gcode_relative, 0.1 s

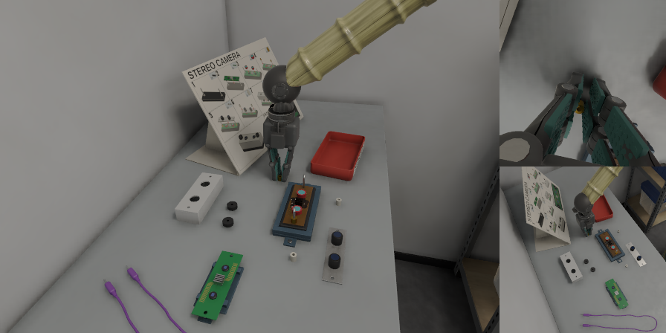R 879 -239 19, 0 0 -100, -99 -17 0, 11. Camera 609 433 498, 40 -74 -54, -89 -45 -5

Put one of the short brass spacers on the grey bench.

G91 G1 X0.0 Y0.0 Z0.0 A-0.2 B0.0 C0.0 S21.5
